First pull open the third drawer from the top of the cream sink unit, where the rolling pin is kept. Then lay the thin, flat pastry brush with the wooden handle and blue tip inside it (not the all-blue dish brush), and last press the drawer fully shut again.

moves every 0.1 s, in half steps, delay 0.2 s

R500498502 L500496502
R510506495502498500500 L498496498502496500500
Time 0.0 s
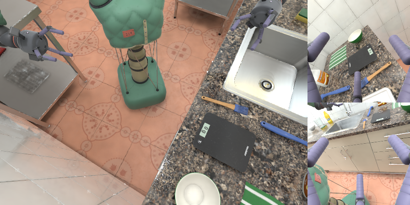C567 R415616353597508479481481404102e368535406 L578601352439509421422514561102e574535449

R525520482506496501493 L493492491506490498500
R549542466514494505500 L488488481513480493500
R570562448523494506487 L486484473519472490497
R587576436527494510500 L485482469523466488500
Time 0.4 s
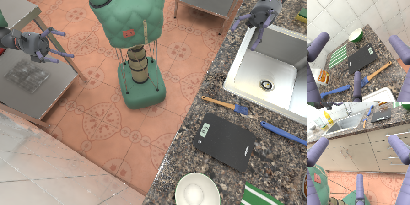C567 R417618352598508480482482403099e369536405 L577601351442511420421513559102e574534449

R594584430531498513494 L485482469525462488496
R598588427534502519500 L488482471525460488500
R600590425536506521493 L488482473527458488500
R600588425538510523500 L488484475527458488500
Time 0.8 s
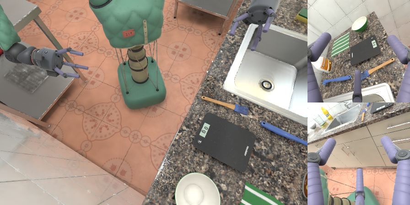C567 R430630342598516485486496401083e372543394 L575599346458524413412512546098e566526452

R600590425538514525493 L488484475527458488500
R600590423538518527500 L488484473527458488500
R600590423536522527493 L490484475527460488496
R600590421534526527500 L490484475527458490500
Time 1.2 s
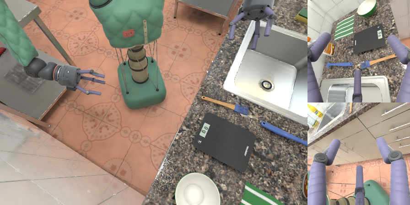C567 R446645330594531486481514403069e380549383 L573597341480539410404512526098e557518457

R598590423532528527500 L490484477527458492495
R598588423530530526500 L488482477527458492500
R598588421528534524500 L486482477528458494496
R598588421526536522500 L486484477528458494500
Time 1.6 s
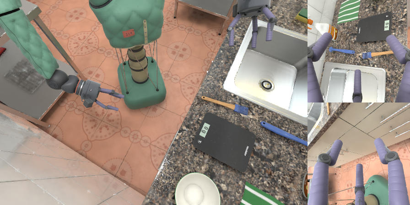C567 R462659318587547483467528410062e392556374 L572595337503553415401515506093e550514458

R598588421522536520500 L486484479528458496500
R598588421518536519500 L488484479528458498500
R598588421513538517500 L488482479526456500500
R596586422509536515500 L488482479526456500500
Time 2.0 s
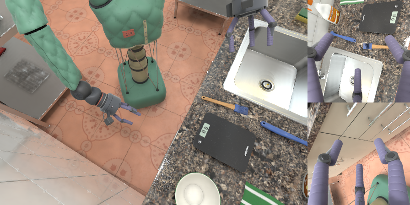C567 R477674305577559476448535422062e406564366 L570593333522564427403518487092e545514456

R594584424505536512500 L486482479526456502500
R583572433501530508500 L484482479524456502500
R568560446498524504500 L484482479524456504500
R545538464498516502500 L482484479522456504500
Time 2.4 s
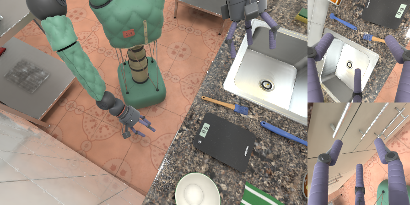C567 R493688293567566466432535435062e422577361 L568590329537574444408521467092e542515447

R524518480 L482482477523456506500
R507504489498506500500 L480480478521456508500
R502498498 L480480476519458510500
L480482478515462509500
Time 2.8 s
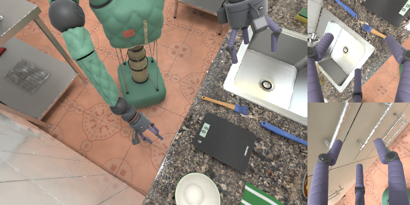C567 R500694287563567460427534441062e431587360 L566588325546581464418524449092e538517435

L484484479513468509500
L489488487508478505500
L494492495
hold
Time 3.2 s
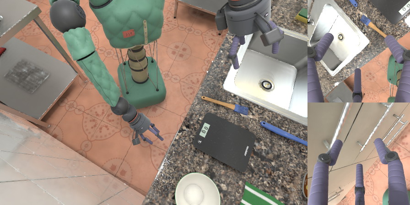C567 R501695287562567459426533441062e432587361 L563586321547586481428525435092e534522422

hold
hold
hold
hold
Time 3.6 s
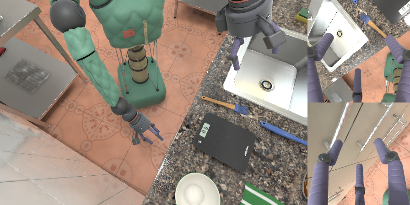C567 R500694287562567459426533441062e432587361 L563585320547587483430525433092e533524418

hold
R498494504 L498494504
R499494506
hold
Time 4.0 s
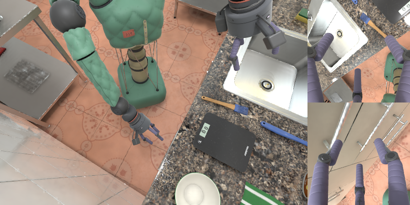C567 R500695287562567459426533441062e432588361 L563585320547587483430525433092e533524418

hold
L500496504
hold
hold
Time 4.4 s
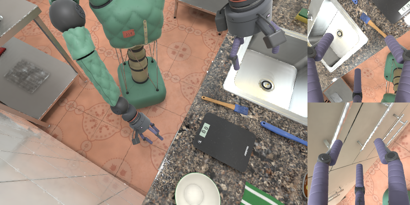C567 R500694287562567459426533441062e432587361 L562585320547587483430525433092e533524418

R500498502 L500500504
R500504502e502512496 L498506504e499518492
R500516502e502524496 L498516502e497530492
R500530504e502536498 L498530502e497544492
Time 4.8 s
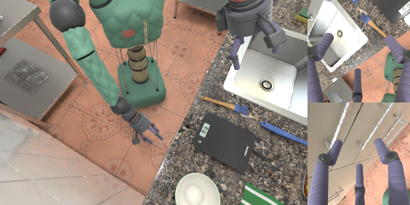C567 R500694287562567459426533441062e432587361 L563585320547587483430525433092e533524419

R500542504e502550498 L500540502e499552492
R498552502e502560498 L500552504e499560494
R498562504e502570498 L500562504e501562492
R498564504e502572498 L498566502e501564492
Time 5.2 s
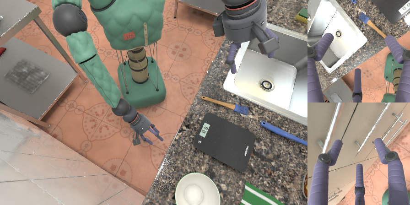C567 R500700287562567459426533441062e432591360 L562590320547587483430525433092e533529419

R500560502e502570500 L500562502e501566492
R500560504e502570500 L498562502e499568492
R500558502e502566498 L500558504e499568494
R500558504e502566498 L498556504e499566494
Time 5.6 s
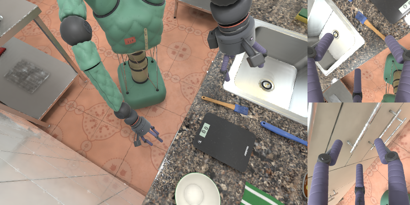C567 R500710287562567459426533441062e432601360 L562601320547587483430525433092e533538418

R498558504e502566498 L500556504e499566494
R498554504e502564500 L500554502e499562492
R498548502e502556500 L500550502e499558492
R500542502e502552498 L498544502e499552492
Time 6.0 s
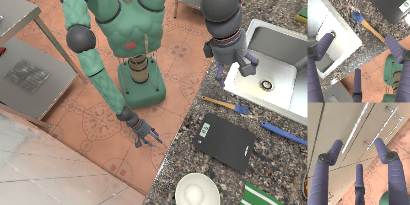C567 R500720287562567459426533441062e432611360 L562611320547587483430525433092e533547419

R500542502e502552498 L498544502e499554492
R500544504e502554498 L498544502e499556494
R500550504e502558498 L498550502e499560494
R500552504e502560498 L500552504e499562494
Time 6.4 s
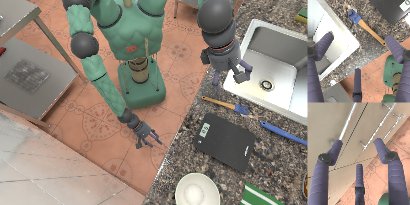C567 R500727287562567459426533441062e432619360 L562618320547587483430525433092e533555418

R500552504e502560498 L500552504e499560494
R498548502e502556498 L500548502e501556494
R498548502e502558498 L500550502e501558492
R498552502e502560498 L498552502e499560492
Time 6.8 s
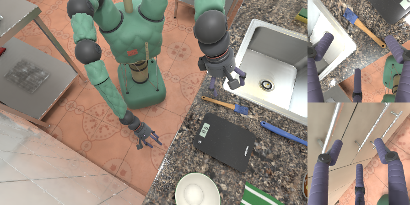C567 R500736287562567459426533441062e432627360 L563627320547587483430525433092e533564418

R500548502e502556500 L498548502e499558494
R500550502e502558500 L500548502e499558494
R500546502e502556500 L500548504e501556494
R500548504e502556498 L500550504e499560494
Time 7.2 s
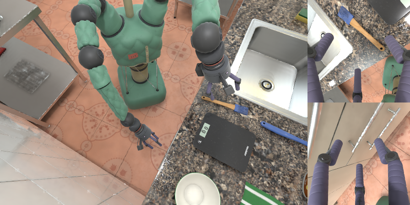C567 R500744287562567459426533441062e432636360 L562635320547587483430525433092e533572418

R500542502e500552498 L500544502e499558494
R500532502e500542498 L498532502e499552494
R498520502 L498520502e499536492
Le499520494
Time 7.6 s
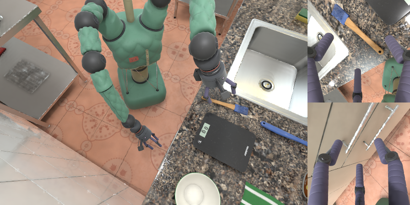C567 R500752287562567459426533441062e432644360 L563643320547587483430525433092e533580418

hold
hold
hold
hold
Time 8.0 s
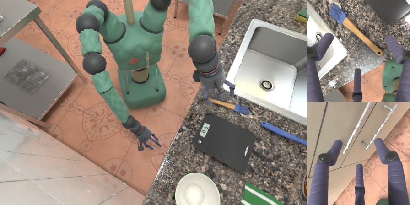C567 R500754287562567459426533441062e431647360 L562645321547587483430525433092e533584419

hold
R514508497498502500495
R529522491496506500486
R549536486492510503500
R561548481490514503481
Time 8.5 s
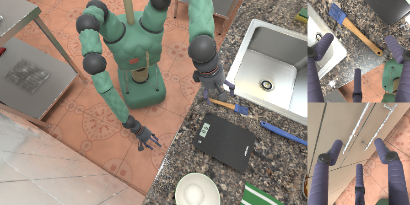C567 R501754286562567459426533442062e433649361 L562645321547587483430525433092e533584418

R564552474488516503500
R562554471490514501500
R552548470
R542540470496506500500
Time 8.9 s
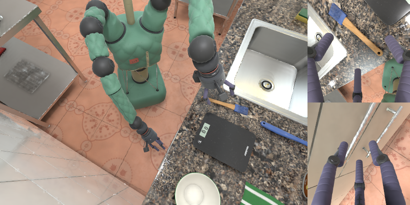C567 R509761284559566453422530445043e440657363 L562645320547587483430525433092e533584418

R530530475
R522524480
hold
R508506495
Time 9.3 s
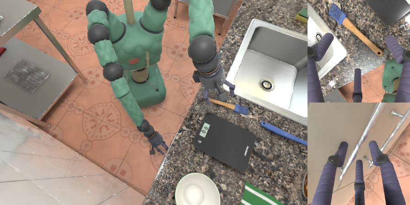C567 R517769278557565449420528447043e448671364 L563645320547587483430525433092e533584418

hold
R500496502500500500465
R498496504
hold
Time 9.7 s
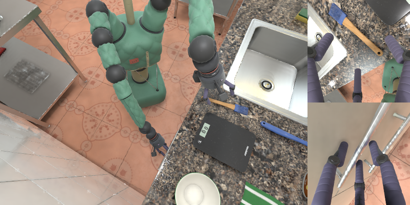C567 R518771277556564448420528447043e449673364 L563645321547587483430525433092e533584419

hold
hold
hold
hold
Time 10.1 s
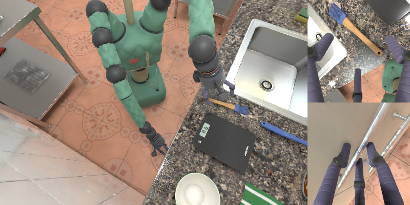C567 R519771277556565449420528447024e449673364 L563645320547587483430525433092e533584418

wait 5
R496496504
hold
hold
R483494513
R468494521
R445494535
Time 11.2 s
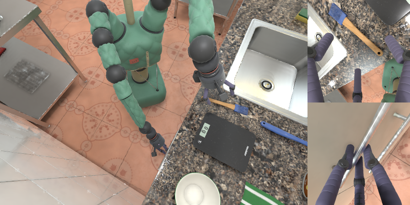C567 R519771277556565449420528447019e449673364 L563645320547587483430525433092e533584418

R426494546
R405494558
R393494565
R387494568
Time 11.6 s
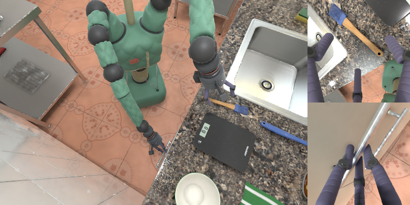C567 R513771280556564448420528447019e445670365 L563645320547587483430525433092e533584419

R384494570
R384494570
R384494570
R384494570
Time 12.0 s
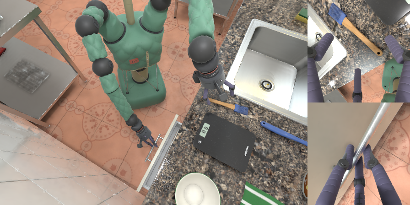C567 R495771290556564448420528448019e432664370 L562645320547587484430525433092e533584419

R384494570
R384494570
R384494570
R385494570
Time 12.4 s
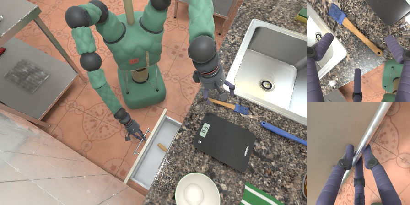C567 R477771300556564448420528447019e419658374 L562645320547587484430525433092e533584419

R389494568
R399494563
R410494556
R430494546
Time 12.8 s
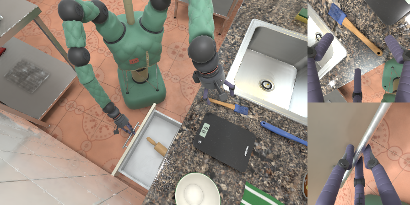C567 R458771310556564448420528447019e406653378 L562645320547587483430525433092e533584418

R449494534
R470494523
hold
R495494508
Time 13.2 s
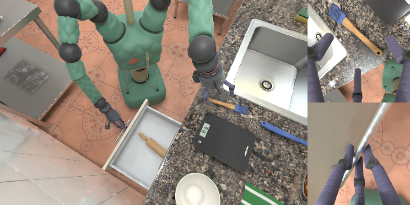C567 R446771317556565448420528447019e397651382 L562645320547587483430525433092e533584418

hold
hold
L516510503500500500486
L534522501500502500460
L552542500500502500460
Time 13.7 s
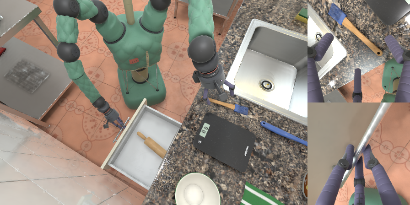C567 R444771318556565448420528447019e396651382 L562645320547587483430525433092e533584418

L562554499500504500460
L558564497
L548570498498504500460
L532562499498502500467
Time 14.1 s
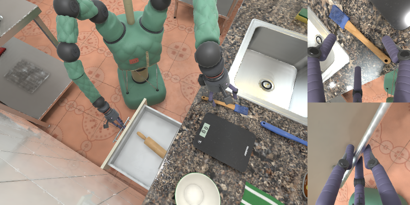C567 R444771318556565448420528447019e396651382 L570652320547587483430525434076e536586418

L518550500
L510534501
L506526499500500500491
L504516502
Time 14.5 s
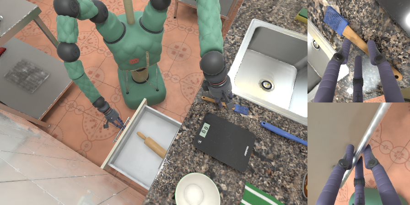C567 R444771318556565448420528447019e396651382 L575662319547587482429525434034e540590416

L502510502
hold
hold
hold
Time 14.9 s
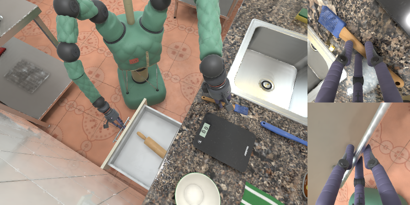C567 R444771318556565448420528447019e396651382 L576665319547587482429525434025e540591415

L500498502500500500485
hold
hold
hold
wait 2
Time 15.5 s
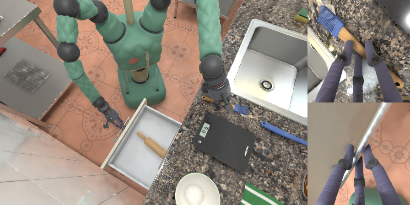C567 R444771318556565448420528447019e396651382 L575665319547587482429525434024e540591415

hold
hold
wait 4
L500478504
L500458504
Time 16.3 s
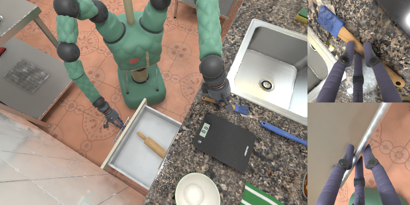C567 R444771318556565448420528447019e396651382 L575665319547587482429525434019e540591415

L496430502
L490416501
L484418499
L482432500
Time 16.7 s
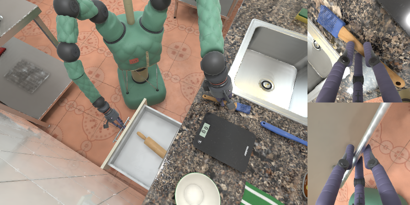C567 R444771318556565448420528447019e396651382 L575659319547587482429525434019e540590416

L488456501
hold
hold
hold
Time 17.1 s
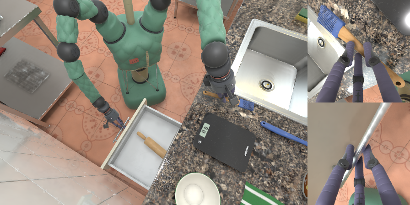C567 R444771318556565448420528447019e396651382 L573649318547587482429525434019e538587417

L500496502
hold
L488496505
L467498509
L433498516498504500500
L402500522500506500500
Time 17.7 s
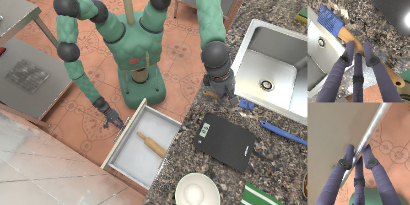C567 R444771318556565448420528447019e396651382 L571649318547587482429525434019e537587417

L378502526500512500500
L364502530500516500500
L358504528500522500500
L356504528500528502500
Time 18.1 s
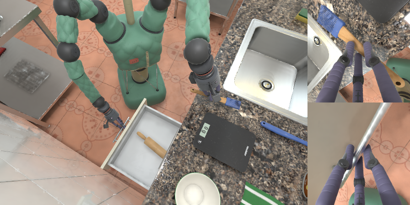C567 R444771318556565448420528447019e396651382 L557649321546586480426525437019e533584420

L356512528500534502500
L356520526500538502500
L358530524500540500500
L361542522500542500500
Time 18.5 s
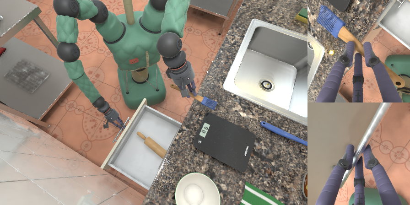C567 R444771318556565448420528447019e396651382 L534651325543586473418525449019e526579424

L369556517500538502500
L377574514500534502500
L392590507500526502500
L410608502500518500500
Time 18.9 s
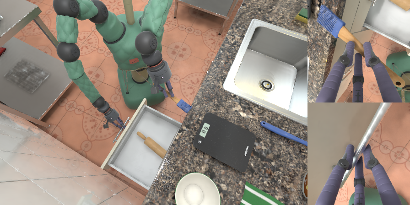C567 R444771318556565448420528447019e396651382 L512658327536586465409525468019e520578427

L429622496500506500500
L451632490500496500500
L471638486500486502500e462582435
L489640483498478502500e466592431
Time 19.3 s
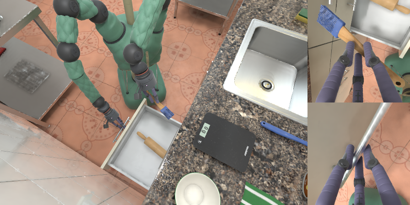C567 R444771318556565448420528447019e396651382 L498675327533587462406526476019e513582422

L504640480498472500500
L518640478498468500500
L526640476498468500500
L532638475498470500500
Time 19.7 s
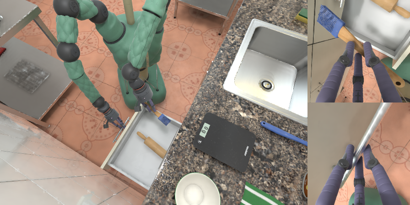C567 R444771319556565448420528447019e396651382 L496698324537587467410525465019e508595411

L536638475498474500500
L536638477498478500500
L532638479498482500500
L527640482
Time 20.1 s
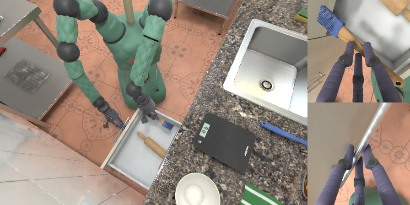C567 R444771319556565448420528447019e396651382 L500720319542587473416525451019e505611400

L519640486
L513642493
L508640497
L504638500498500500500
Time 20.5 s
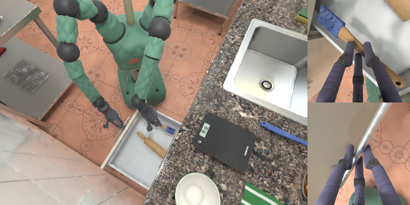C567 R444771319556565448420528447019e396651382 L504743316543587476420525446019e504630392

L502624500
L502600500
L502572502
L502546502
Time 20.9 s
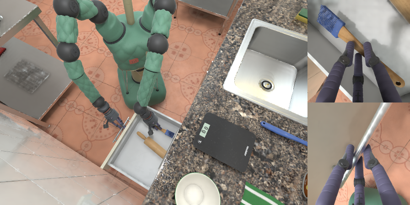C567 R444771319556565448420528447019e396651382 L504765316544587476420525446019e503648389

L502526502500500500510
L500512502500500500506
L502500500500500500514
L500494502
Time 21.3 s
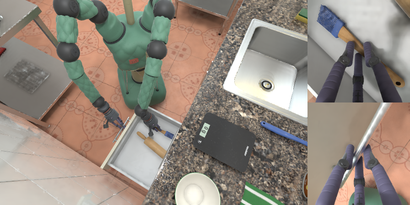C567 R444771319556565448420528447019e396651382 L505773316544587476420525446019e502658389

hold
L500492502
hold
hold
